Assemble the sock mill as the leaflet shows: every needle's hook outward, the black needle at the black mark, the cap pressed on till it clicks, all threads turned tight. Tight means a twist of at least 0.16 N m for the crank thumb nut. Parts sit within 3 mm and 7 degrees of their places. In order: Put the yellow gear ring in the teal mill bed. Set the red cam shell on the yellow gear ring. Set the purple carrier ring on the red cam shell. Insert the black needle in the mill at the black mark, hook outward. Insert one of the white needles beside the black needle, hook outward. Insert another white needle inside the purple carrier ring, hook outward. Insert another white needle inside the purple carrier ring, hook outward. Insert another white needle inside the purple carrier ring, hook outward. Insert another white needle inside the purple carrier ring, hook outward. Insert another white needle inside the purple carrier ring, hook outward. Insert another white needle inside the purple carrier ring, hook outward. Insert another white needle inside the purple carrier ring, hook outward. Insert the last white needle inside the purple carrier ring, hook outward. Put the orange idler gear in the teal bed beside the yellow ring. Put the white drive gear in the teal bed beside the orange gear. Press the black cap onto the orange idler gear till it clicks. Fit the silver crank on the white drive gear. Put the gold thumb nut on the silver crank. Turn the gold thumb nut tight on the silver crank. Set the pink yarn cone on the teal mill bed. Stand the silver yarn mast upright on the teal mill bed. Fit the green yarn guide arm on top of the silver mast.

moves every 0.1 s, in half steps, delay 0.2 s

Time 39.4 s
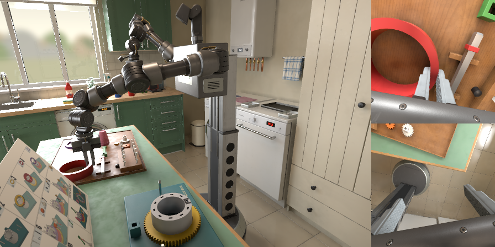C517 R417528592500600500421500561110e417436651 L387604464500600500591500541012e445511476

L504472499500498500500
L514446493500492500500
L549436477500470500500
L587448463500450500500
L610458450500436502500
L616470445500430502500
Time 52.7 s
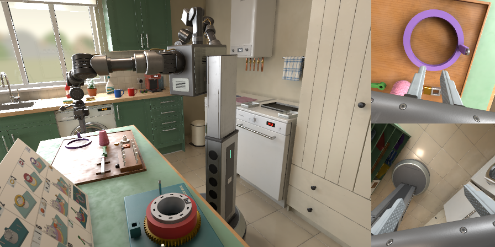C517 R488528677500600500515500599110e540436706 L343590547500600500475500597028e380498506

L447506541500490500500
L440506543500490500500
L445504541500490500500
L457502533500492500500
L477500519
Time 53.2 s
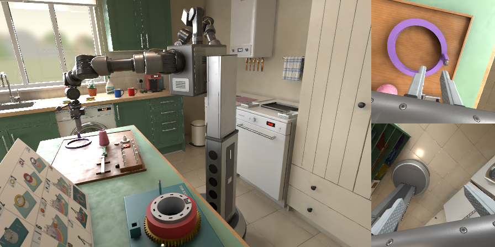C517 R488528677500600500515500599110e540436706 L332591555500600500468500595028e377500518

L492500506500498502500
hold
hold
hold
L500520500
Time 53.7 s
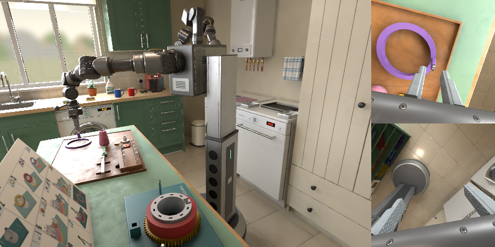C517 R488528677500600500515500599110e540436706 L328591558500600500465500594028e376501528

L500538500500498500500
L500552498
L498552500
L500550500
L500542500500500500472
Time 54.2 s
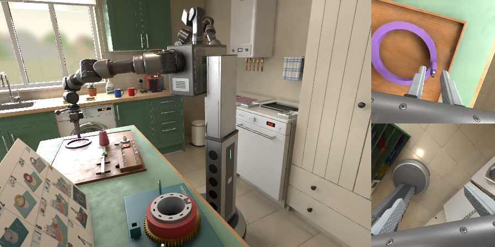C517 R488528677500600500515500599110e540436706 L328599558500600500464500593028e376505529

L502526500
hold
L500500500
hold
hold
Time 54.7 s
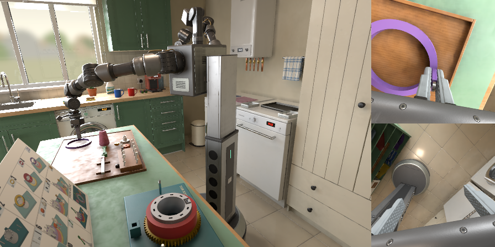C517 R488528677500600500515500599110e540436706 L328606558500600500464500593008e377511532

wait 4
L502498500
hold
hold
hold
L502472499500506500500
L507444496500514500500
L515420487500534500500
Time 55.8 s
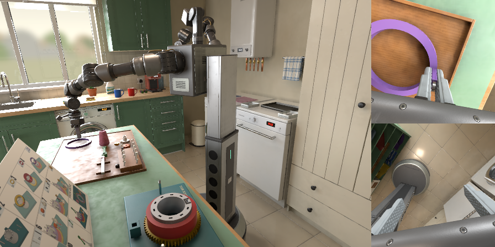C517 R488528677500600500515500599110e540436706 L328606558500600500464500593008e377511532

L525414479500554500500
L531408474500566500500e509430436
L531408472500570500500e512430441
L531410472499570498500
L529408474499570498500
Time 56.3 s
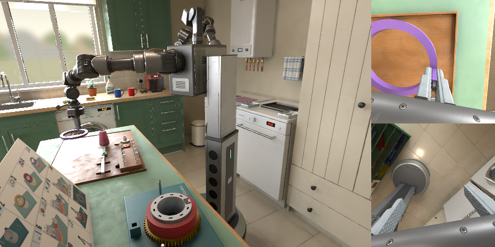C517 R488528677500600500515500599110e540436706 L332588555499600500497500600008e377497519

L529410474499570498500e518442459
L529410474500568500500e522436460
L529414474500564500500e523440464
L528418476498562500500e523444471
L523432481499550498500e519454482
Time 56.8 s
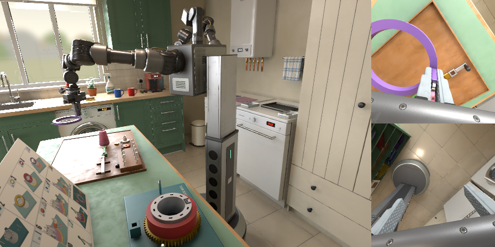C517 R488528677500600500515500599110e539436706 L339566548500600500554500584008e382482507

L515450487498538500500e515464487
L508474494500520500500
L502490499500508500500
hold
hold
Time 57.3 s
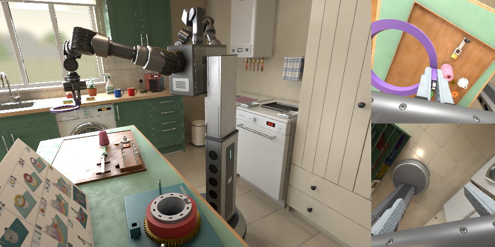C517 R488528677500600500515500599110e540436706 L344551544499600500582500557008e386472501

hold
B500500501
B500500507
B500500516
B500500526
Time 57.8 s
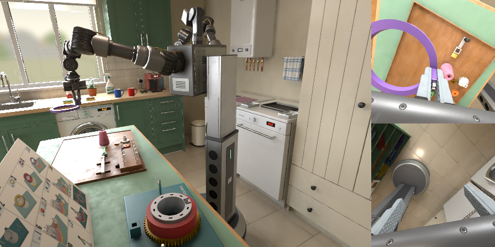C517 R488528677500600500514500599110e540436706 L344551543500600500582500557008e386472501

L499500494 B500500534
B500500541
R499500498 L501500496 B500500548
B500500555
B500500561
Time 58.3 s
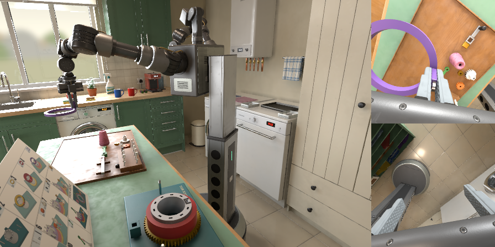C517 R476528671500600500503500600110e526436707 L349551522500600500575500566008e394472487

B500500567
R500498498 L501500496 B500500572
B500500576
R500498498 B500500580
B500500581
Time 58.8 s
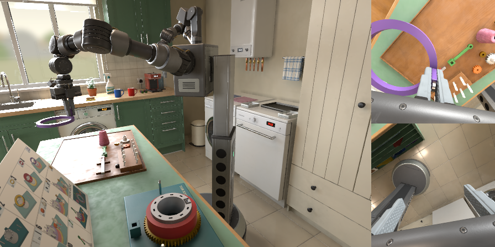C517 R453528656500600500478500598110e495436704 L367551480500600500557500582008e418472459

L502498500 B500500583
B500500584
L502498500 B500500583
B500500583
B500500580
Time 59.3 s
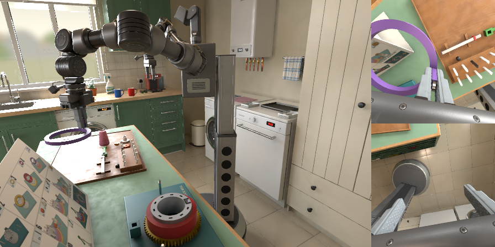C517 R432528631500600500450500586110e457436688 L403551437500600500529500596008e458472432

B500500576
B500500573
B500500569
L500498502 B500500563
B500500557
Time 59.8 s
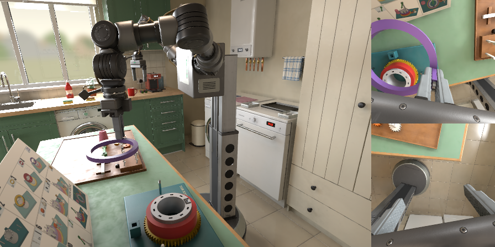C517 R419528601500600500427500568110e427436664 L448551407500600500500500600008e503472419

B500500550
B500500542
L497498503 B500500534
R499500504 B500500527
B500500519
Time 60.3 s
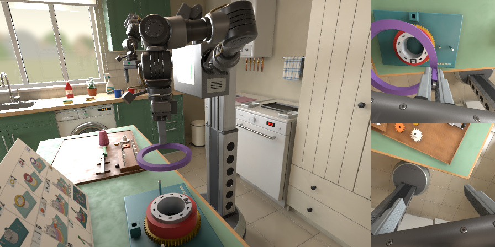C517 R416528581500600500415500553110e411436642 L481551396500600500481500598008e535472417

L498498501 B500500510
R499500504
L498498501
hold
hold
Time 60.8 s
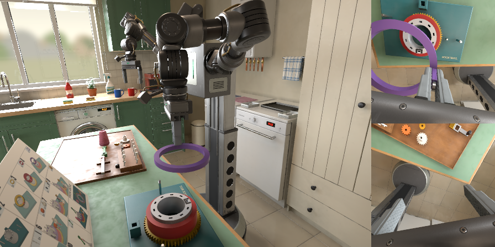C517 R416528576500600500413500549110e407436635 L489551394500600500477500597008e544472418

L500500500
hold
hold
hold
L502522500500518500500
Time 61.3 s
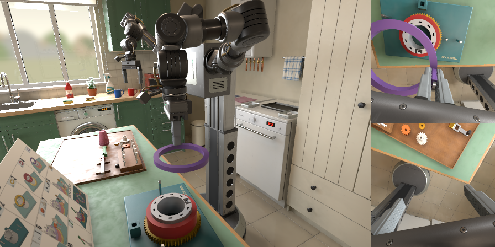C517 R416528576500600500413500549110e407436635 L489551394500600500477500597008e543472418

L504548499500538500500
L509576496500556500500
L512590495500566500500
L512602495500570500500
L511604496498568501500e503562488
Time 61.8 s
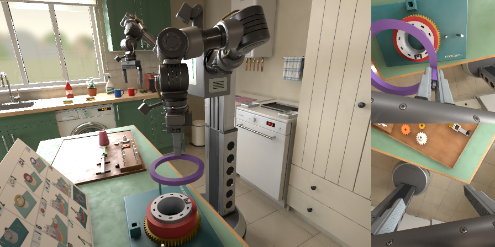C517 R416528576500600500413500549110e407436635 L490562394500600500505500600008e543475417

L509594498498552501500e500562490
L506576499500534502500e497554493
L502544499500516502500e497528497
Le502516499
hold
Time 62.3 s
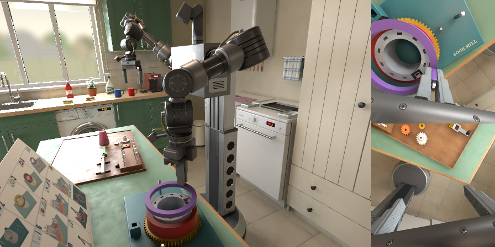C517 R416528576500600500413500549110e407436635 L492585393500600501548499588008e542488415

L501498502500500500500
hold
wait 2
L498500500
L498506501
L498510501
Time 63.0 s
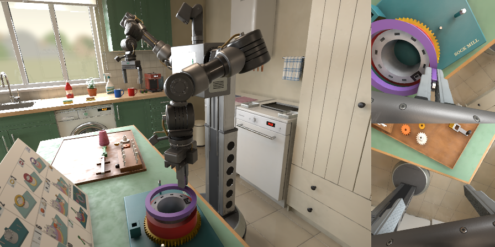C517 R416528576500600500413500549110e407436635 L492585393500600500549500587008e543490415

L500512500
L500512500
L500512500
L500510500
L500510500e498512500
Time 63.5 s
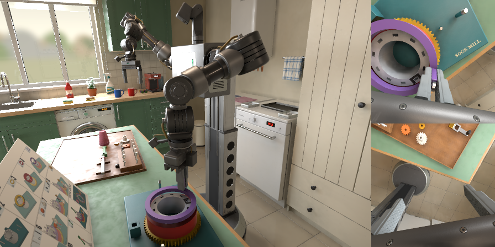C517 R416528576500600500413500549110e407436635 L492588393500600500549500587008e542492415

L500512500e502514499
Le504512499
L502504500
hold
hold
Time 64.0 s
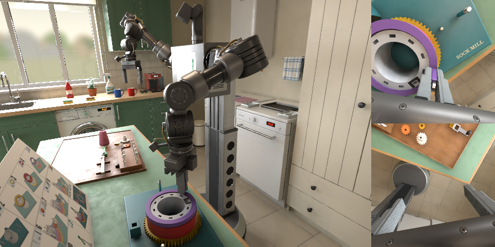C517 R416528576500600500413500549110e407436635 L492591393500600500549500587008e542494415

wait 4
L500500500
hold
hold
L500502500500500500510
L500502500500500500509
hold
hold
L500492500
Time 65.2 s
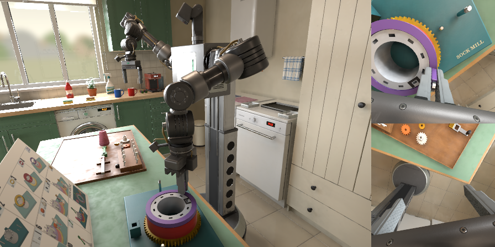C517 R416528576500600500413500549110e407436635 L492591393500600500549500587015e542494415

L500466500
L500436502
L497406503
L491390512500498500500
L469396536500490500500e488442507
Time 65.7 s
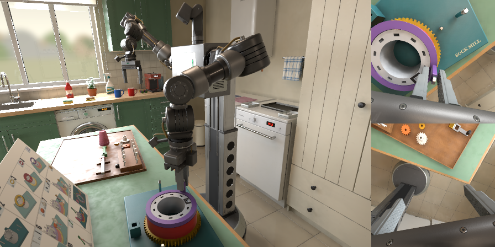C517 R416528576500600500413500549110e407436635 L492585393500600500549500587017e544492415

L448420564500482498504e467444509
L428462586500476498500e442456509
L417498598500472498500e428470510
L415518601502472500500e420486510
L416526602502472500500e413498512
